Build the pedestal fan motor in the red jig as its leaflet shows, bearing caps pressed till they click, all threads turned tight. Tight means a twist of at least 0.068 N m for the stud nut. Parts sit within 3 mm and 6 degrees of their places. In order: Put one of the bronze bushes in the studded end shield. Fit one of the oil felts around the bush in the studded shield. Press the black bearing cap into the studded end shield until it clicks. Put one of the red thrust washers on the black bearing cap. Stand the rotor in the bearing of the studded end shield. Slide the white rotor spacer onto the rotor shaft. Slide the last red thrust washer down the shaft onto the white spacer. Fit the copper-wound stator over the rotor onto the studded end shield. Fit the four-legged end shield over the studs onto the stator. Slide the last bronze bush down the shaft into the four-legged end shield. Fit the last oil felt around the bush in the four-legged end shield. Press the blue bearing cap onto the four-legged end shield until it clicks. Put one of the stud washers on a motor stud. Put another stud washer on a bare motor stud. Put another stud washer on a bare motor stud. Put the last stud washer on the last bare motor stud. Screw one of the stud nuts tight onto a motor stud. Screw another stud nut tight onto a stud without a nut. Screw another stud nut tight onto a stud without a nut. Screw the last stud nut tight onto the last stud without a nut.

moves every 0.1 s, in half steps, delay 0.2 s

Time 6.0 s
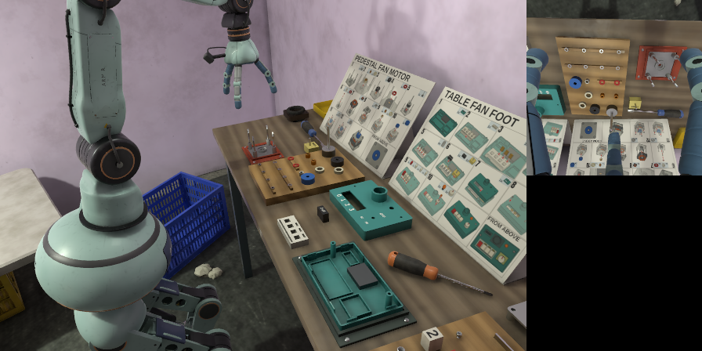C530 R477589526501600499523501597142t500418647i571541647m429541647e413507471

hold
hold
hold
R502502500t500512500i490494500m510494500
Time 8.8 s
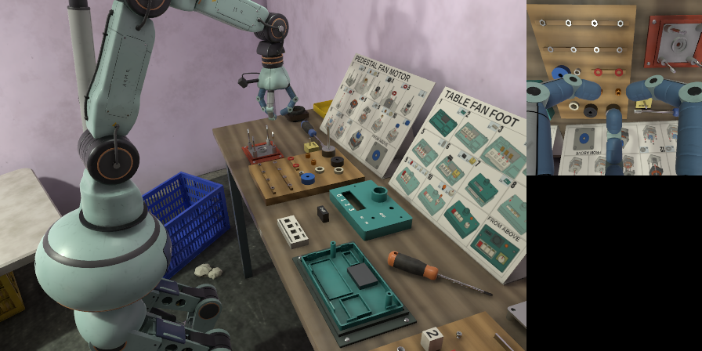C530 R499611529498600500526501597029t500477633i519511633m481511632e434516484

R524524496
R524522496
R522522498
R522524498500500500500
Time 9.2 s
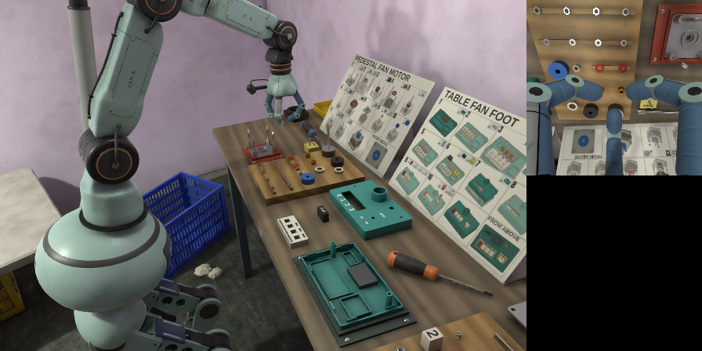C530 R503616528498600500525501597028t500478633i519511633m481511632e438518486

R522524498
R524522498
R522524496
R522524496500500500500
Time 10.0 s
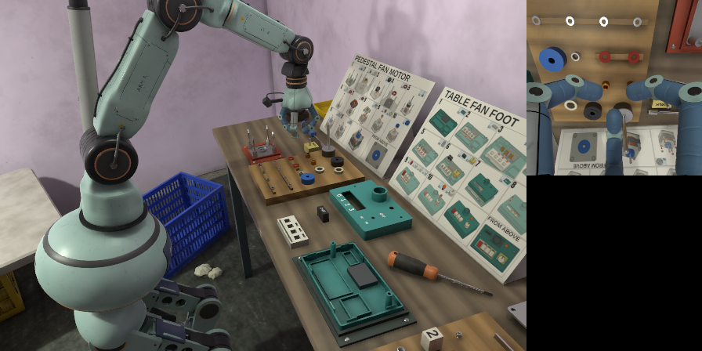C530 R514626527497600500525501597028t500478633i519511633m481511632e448526490

R520522496500500500500
R518520498
R516518500500498500500
R516516500
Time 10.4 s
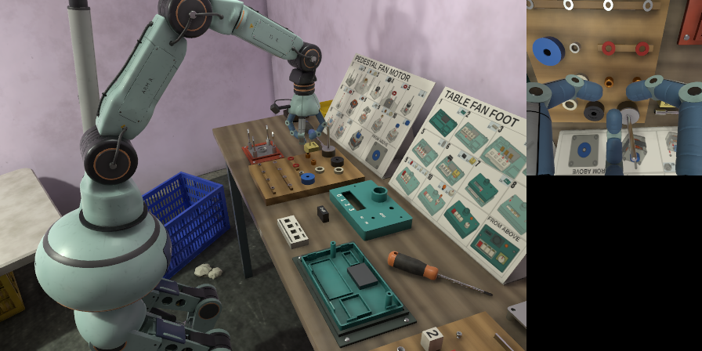C530 R518631526497600500525501597028t500478633i519511633m481511632e452529491

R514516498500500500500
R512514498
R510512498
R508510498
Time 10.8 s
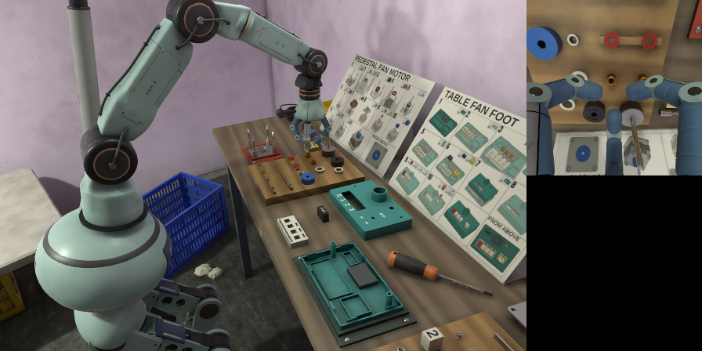C530 R522635526496600499524501597028t500478633i519511633m481511632e455532492

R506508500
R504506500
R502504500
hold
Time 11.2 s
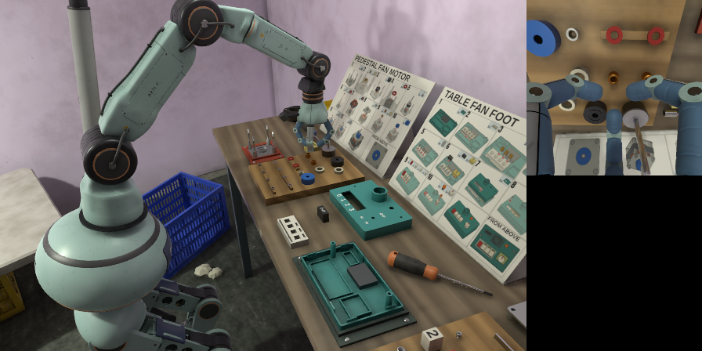C530 R524637526497600499524501597028t500478633i519511633m481511632e457534492

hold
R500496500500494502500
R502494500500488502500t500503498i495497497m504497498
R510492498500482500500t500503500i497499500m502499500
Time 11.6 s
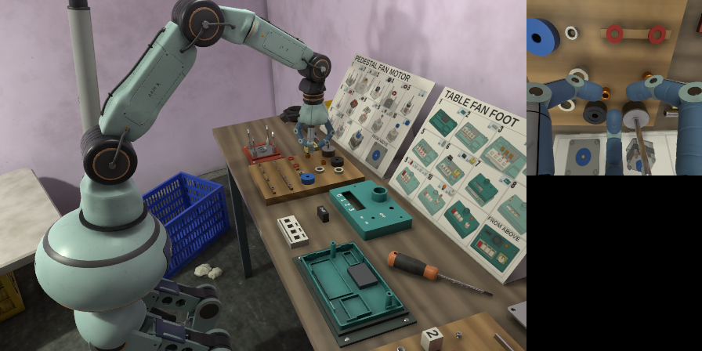C530 R524638526497600499524501597028t500478633i519511633m481511632e457534492

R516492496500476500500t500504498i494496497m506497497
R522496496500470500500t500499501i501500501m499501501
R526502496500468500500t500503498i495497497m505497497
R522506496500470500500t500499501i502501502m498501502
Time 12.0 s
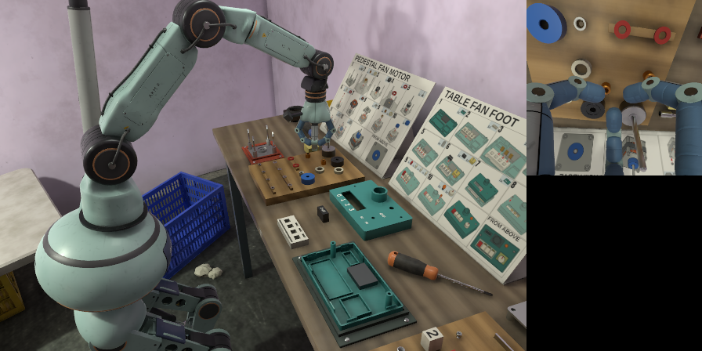C530 R526636525496600499508502600020t500481632i515509631m485509631e459535492

R518508496500472500500
R512506498500480500500i503502502
R506506500500488500500
R504504500
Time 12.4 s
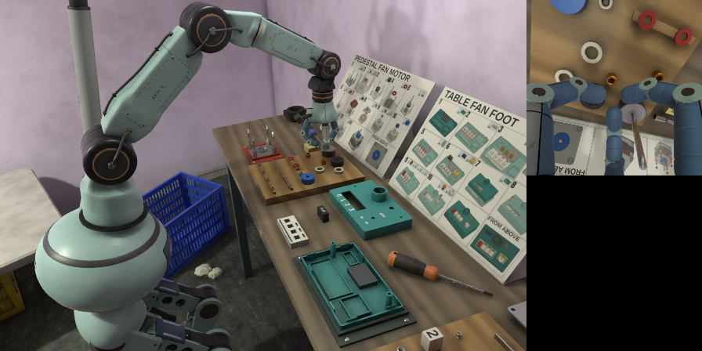C530 R531637524496600498488502599020t500481632i515509632m485509632e461538493

hold
hold
hold
R498510500
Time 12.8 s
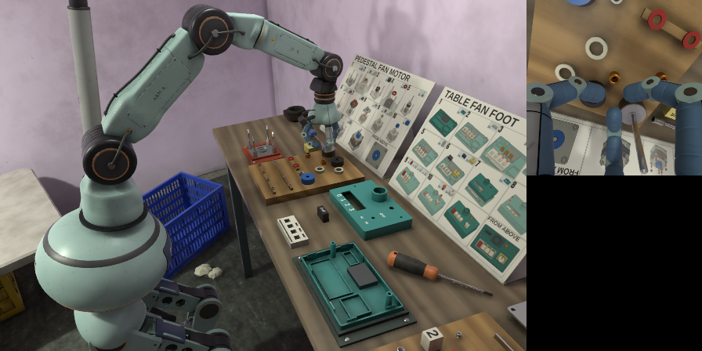C530 R532638524496600498483502599023t500480633i517510633m483510632e462539493

R498524500
R500538500500498498500
R500544500
R498540500
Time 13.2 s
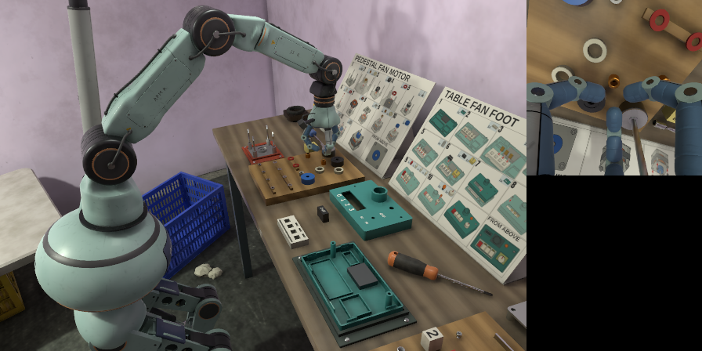C530 R531642524497600498482502598023t500480633i517510633m483510633e463540494

R500526500
R500512500
R500504500
hold
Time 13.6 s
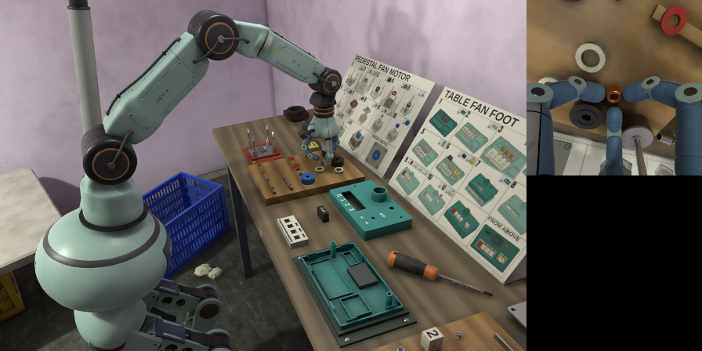C530 R531649524497600498482502598023t500480633i517510633m483510633e465543494

Rt500506500i496498500m504498500
hold
Ri496498500m504498500
Rt500504500i496497500m504497500
Rt500504500i496497500m504497500
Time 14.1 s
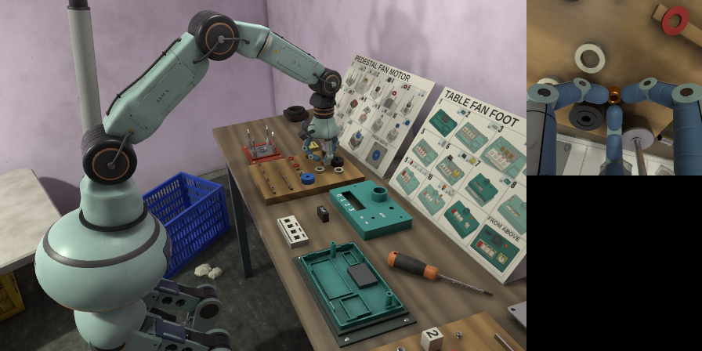C530 R531649524497600498482502598014t500486633i513508633m487508633e465543494

Rt500504500i496497500m504497500
Rt500500499i499500499m501500499
Rt500502497i496498496m504498496
Rt500504496i493496494m507496494
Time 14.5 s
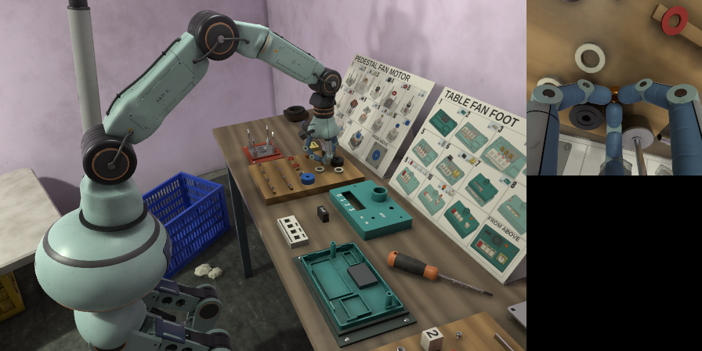C530 R531648524497600498482502598009t500488634i512506634m489506634e465543494

Rt500505496i492496494
hold
Rt500505497
hold
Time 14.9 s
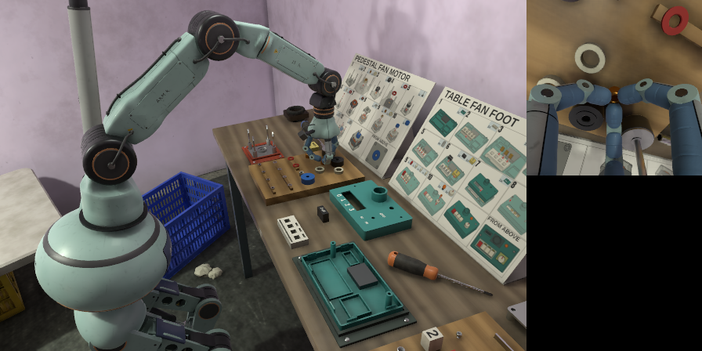C530 R531649524497600498482502598010t500488632i512506633m489506633e465543494

hold
R500484500
R500464500
R498438502500504500500
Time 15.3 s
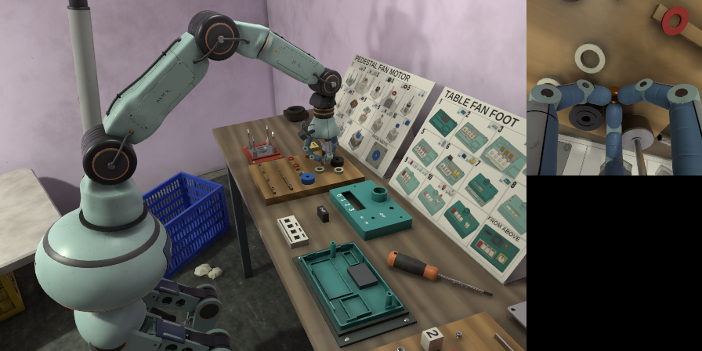C530 R531648524497600498482502598010t500488632i512506633m489506633e465543494

R492418506500510500500
R474414520500514500500
R454424535500516502500
R437442551500516502500
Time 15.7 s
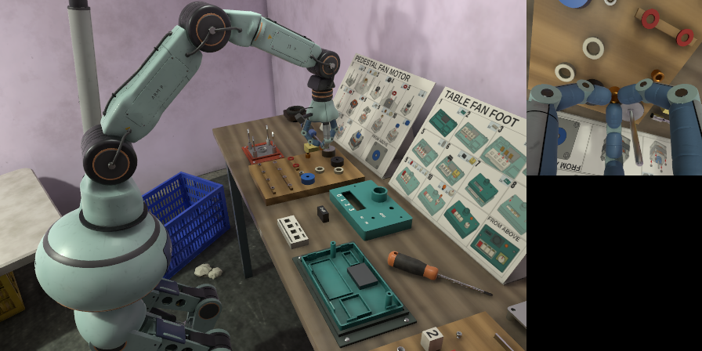C530 R529631526498600498489502599010t500488632i512506633m489506633e458535493

R425464559500516500500
R419488563500516500500
R419502565500516502500
R417512567500518502500
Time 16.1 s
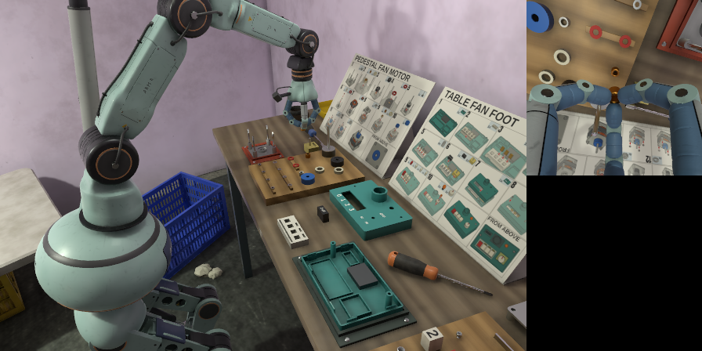C530 R515623537498600498499502600010t500488632i512506633m489506633e450529494

R419520563500518502500
R419528563500516500500
R423534561502516500500
R431538553502516502500
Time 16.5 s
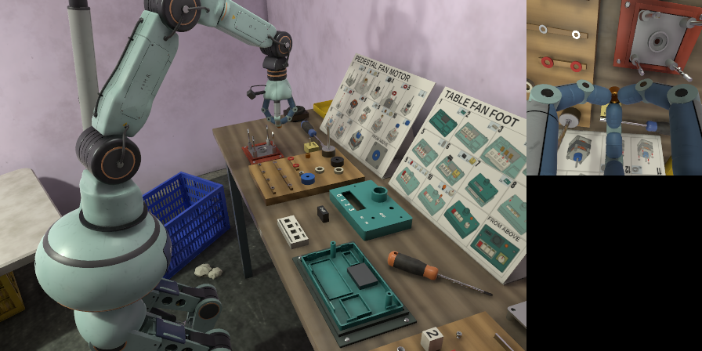C530 R497626551497600498513502599010t500488632i512506633m489506633e443526498

R448540541500512502500
R468548526500508500500
R486552510502504500500
R498544502
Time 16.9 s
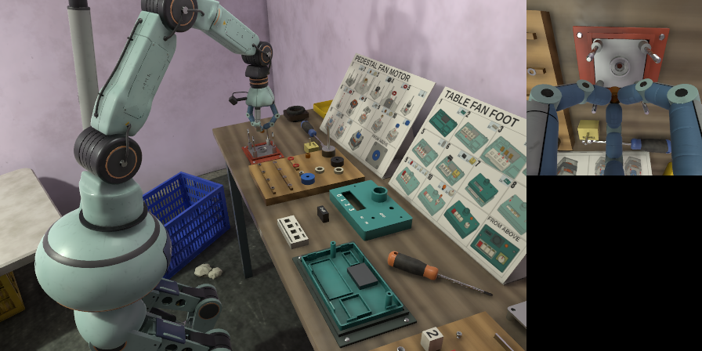C530 R484635562497600499523502597010t500488632i512506633m489506633e440527504

R500532500
R500516500
R500504500
hold
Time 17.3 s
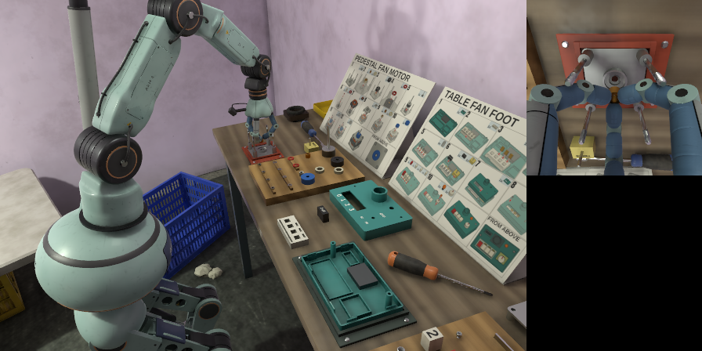C530 R483644563497600499524501597010t500488632i512506633m489506633e442530508

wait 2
R500502500
R500506500500500502500
R500508500
R500510502
R500510500
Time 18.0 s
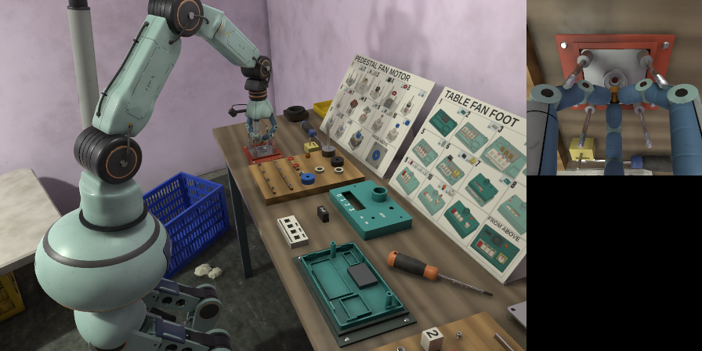C530 R483645563496600500524501597010t500488632i512506633m489506633e443531508

R500510500
R500510500
R500510500
R500510500
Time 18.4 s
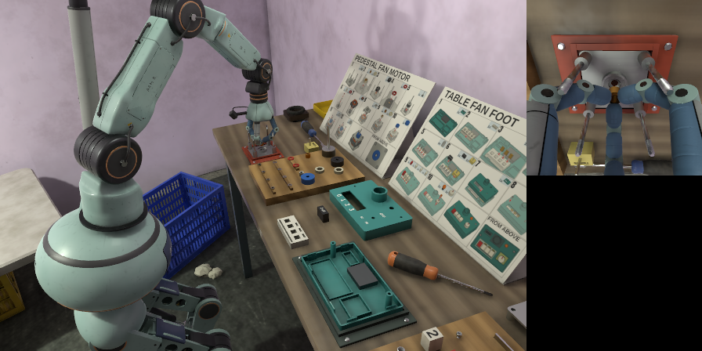C530 R483647563496600500524501597010t500488632i512506633m489506633e444532509

R500510500
R500510500
R500510500
R500510500
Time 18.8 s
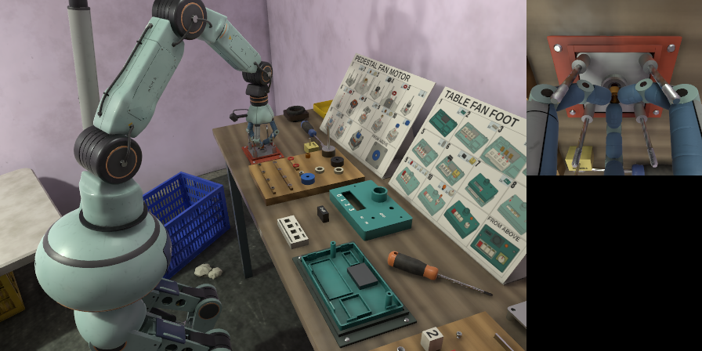C530 R483649563496600500524502597010t500488632i512506633m489506633e444532509

R500510500
R500508500
R500506500
R500504500
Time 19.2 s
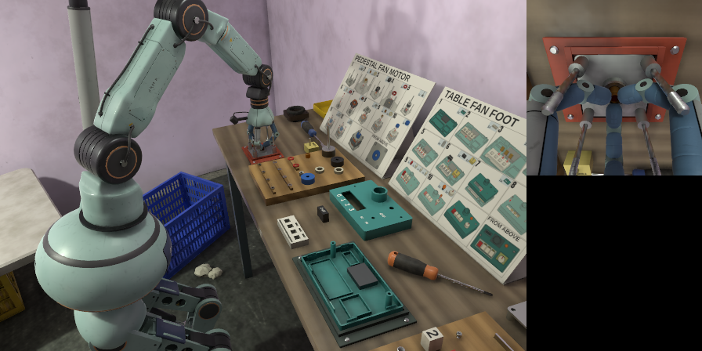C530 R483651563496600500524502597010t500488632i512506633m489506633e445534510

R500504500
R500500500
hold
hold
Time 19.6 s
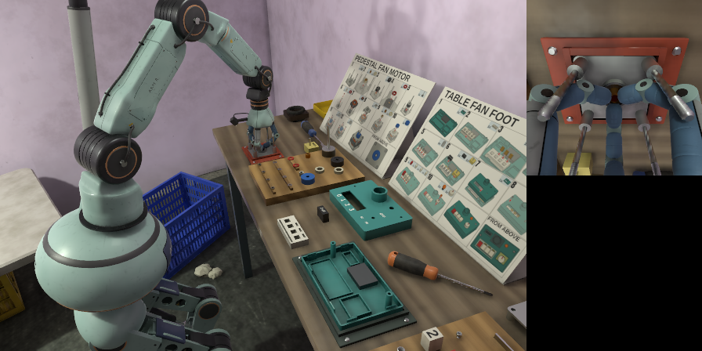C530 R483652563496600500524501597010t500488632i512506633m489506632e445534510

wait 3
Rt500503499i496497497m504498498
R500498500t500501500i499500500m501500500
Rt500498500i502501500m498501500
R500494500t500495500i504502500m496502500
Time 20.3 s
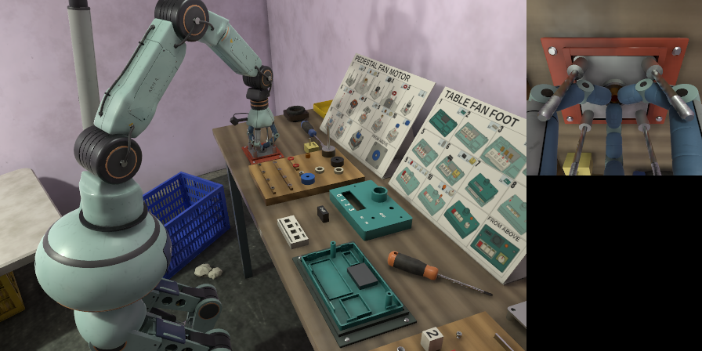C530 R483652563496600500524501597010t500488633i512506633m489506633e445534510

R500482500t500493500i505503500m495503500
R500468500t500495500
R500446500
R502430500t500496500i504503500m496503500
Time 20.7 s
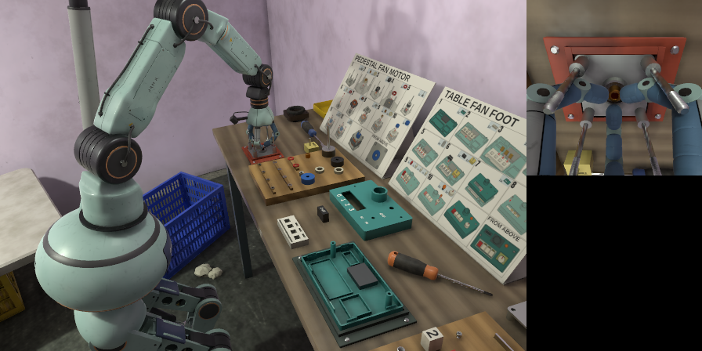C530 R483649563496600500524501597019t500482633i515508633m485508633e444532509

R504432496t500492501i507504500m492505500
R512444488t500493500m493504500
R534460470t500495500
R555476451
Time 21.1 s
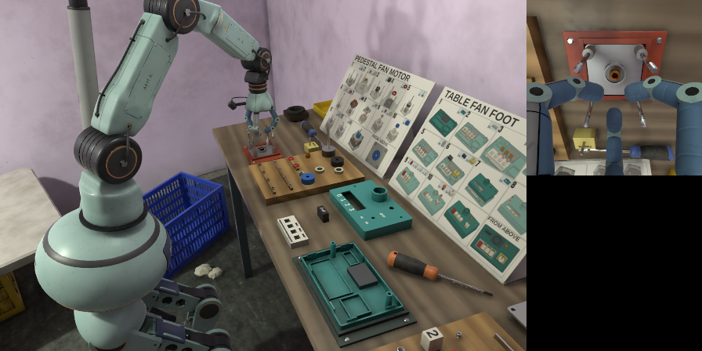C530 R484635562496600500524501597032t500476633i520512633m480512633e440526504

R567490439
R573498435
R575502433
R575506431
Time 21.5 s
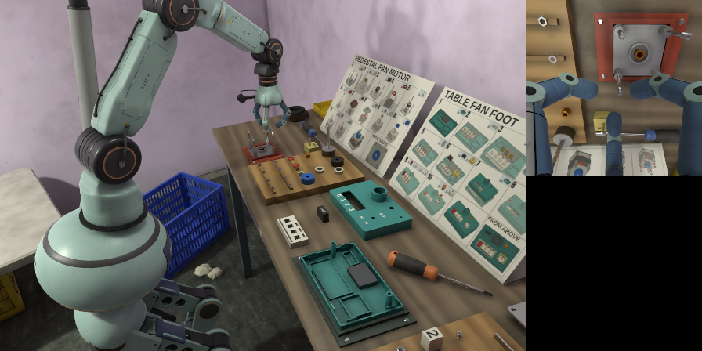C530 R494630553496600500524501597038t500473633i523513633m477514633e443526500

R575510433
R573512433
R575512433
R573514433
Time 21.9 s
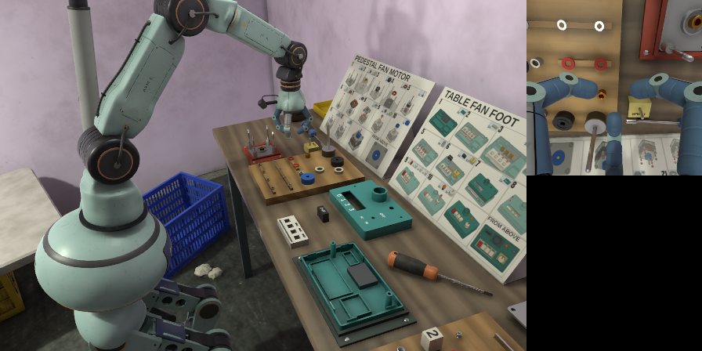C530 R512632536495600500524501597038t500473633i523513633m476514633e451530494

R573516433
R573516435
R565516441
R557518449
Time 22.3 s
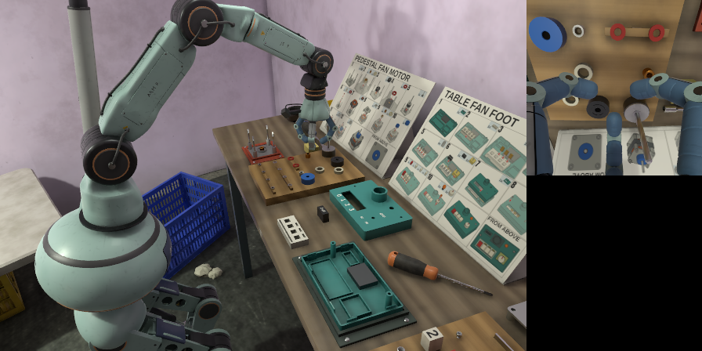C530 R529635521495600500524501597038t500473633i523513633m476514633e461536490

R540516462
R526512476
R512506490
hold
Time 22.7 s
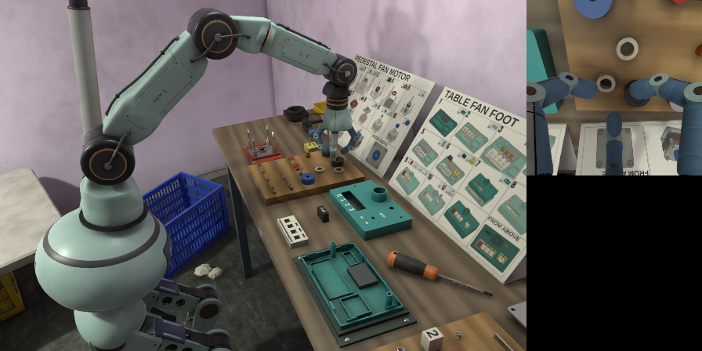C530 R539638512495600500524501597038t500473633i523513633m476514633e466541487

R500500500
hold
R500502500
R500512500
R500524500
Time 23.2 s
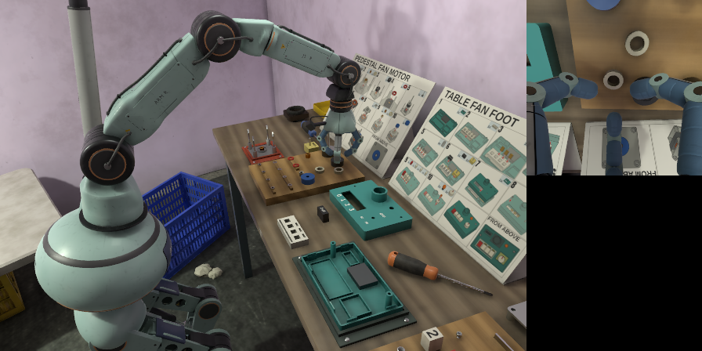C530 R541639510496600499524502597038t500473633i523513633m476514633e467542487

R502536500
R502544500
R502538500
R500526500
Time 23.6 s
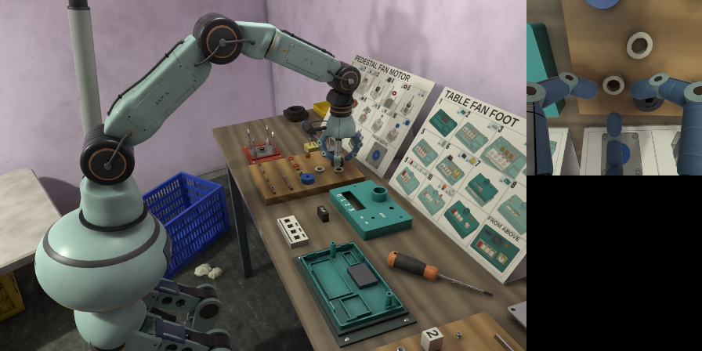C530 R541645510496600499524502597038t500473633i523513633m476514633e469545488

R500514498
hold
R500500500
Rt500506500i495497500m505497500
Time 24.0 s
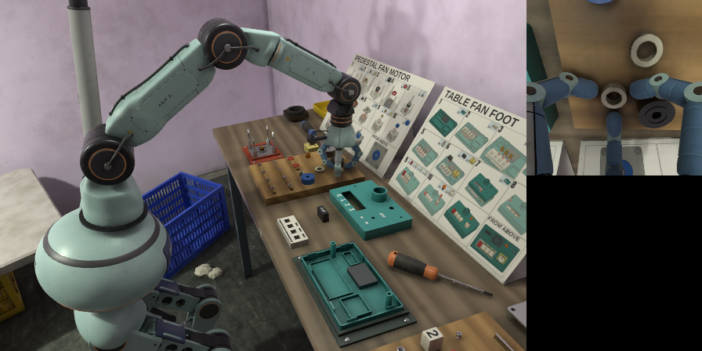C530 R541650510496600499524502597038t500473633i523513633m476514633e470547488

hold
Rt500506500i495497500
Ri495497500m505497500
Rt500503500i495497500m505497500
